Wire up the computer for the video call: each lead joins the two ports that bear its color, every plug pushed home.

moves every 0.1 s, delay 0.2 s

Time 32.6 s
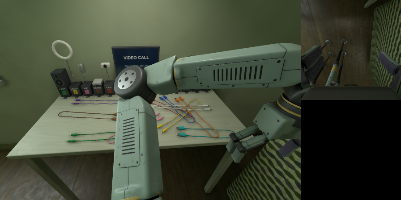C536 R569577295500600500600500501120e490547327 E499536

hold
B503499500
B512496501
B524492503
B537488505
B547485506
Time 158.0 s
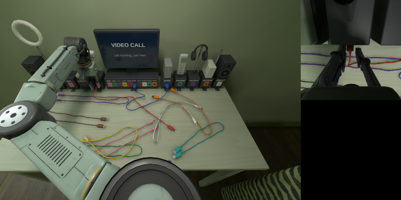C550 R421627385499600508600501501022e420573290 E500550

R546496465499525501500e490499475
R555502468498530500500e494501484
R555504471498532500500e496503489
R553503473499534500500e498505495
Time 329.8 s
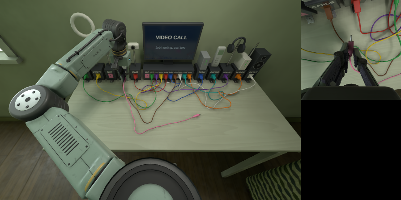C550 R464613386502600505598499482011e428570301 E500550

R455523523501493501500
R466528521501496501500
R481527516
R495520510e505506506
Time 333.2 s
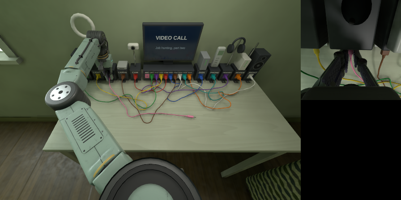C550 R436630407500600506600500502010e438577313 E500550

R501485492500500499523
R506481479500503499500
R515481466500508500500e475495472
R533487461500514501500e476496471
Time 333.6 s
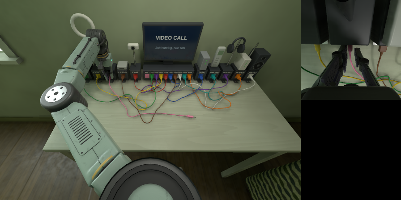C550 R437627405499600508600501501018e435576310 E500550

R550496465499519500500e485501480
R558502468498522500500e493504491
R559503470498524500500e497506496
R559502471499527500500e500505500
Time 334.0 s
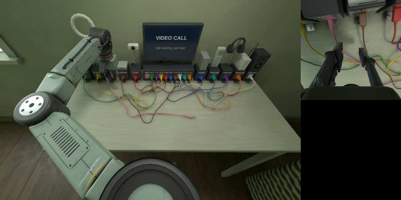C550 R450622391500600509598502482038e426575299 E500550

R561503471499529500500e503504505
R560502471498530500500e506503509
R560502471498531500500e509502512
R559503471499531500500e511501515
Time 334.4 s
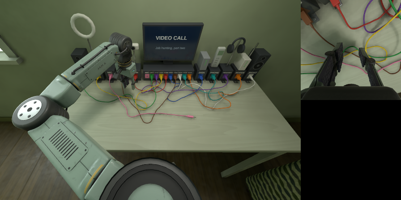C550 R474623378501600508585503448038e425577298 E500550

R559502471499531500500e514501518
R558502472499530500500e517501521
R558502472499529500500e521501524
R559502472499528500500e525501526
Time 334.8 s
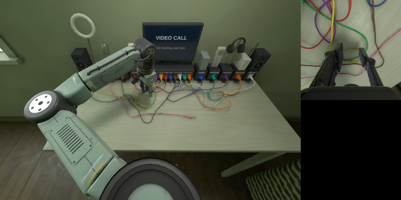C550 R499623366503600505553503415038e430577304 E500550

R559502472499527500500e529501528
R560503470499526500500e536500530
R560503470499524500500e538499529
R556502473500520500500e540499527
